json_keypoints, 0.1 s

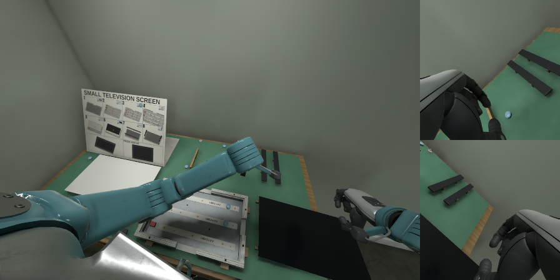R 447 -230 121, 5 1 -100, 98 17 5, 13, tips 17 27 106, 18 66 108, 6 43 74. L 491 68 121, 5 1 -100, -98 -18 -5, 12, tips 17 -28 106, 18 -66 108, 6 -43 74. Base. Head 25 44. Camera 130 36 584, 65 31 -69, 43 -90 0
{"right": {"points": [441.2, -230.4, 241.1, 431.1, -232.2, 120.5, 463.2, -226.8, 122.1], "thumb": [17.2, 27.4, 106.4], "index": [17.5, 66.5, 107.8], "middle": [6.3, 43.3, 74.1]}, "left": {"points": [484.8, 67.1, 241.2, 474.8, 65.2, 120.6, 506.5, 70.9, 122.2], "thumb": [17.3, -27.6, 106.3], "index": [17.8, -66.1, 108.1], "middle": [6.3, -43.5, 74.1]}, "base": [0.0, 0.0, 0.000], "head": [0.444, 0.763]}

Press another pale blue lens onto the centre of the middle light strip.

{"right": {"points": [441.6, -231.3, 219.1, 431.5, -233.1, 98.4, 463.7, -227.7, 100.1], "thumb": [17.1, 27.0, 106.2], "index": [17.5, 66.6, 107.7], "middle": [6.0, 43.4, 74.0]}, "left": {"points": [484.6, 66.8, 219.2, 474.8, 65.2, 98.5, 506.6, 71.0, 100.2], "thumb": [17.3, -27.8, 106.3], "index": [17.8, -66.3, 108.2], "middle": [6.3, -43.4, 74.8]}, "base": [0.1, 0.1, 0.000]}
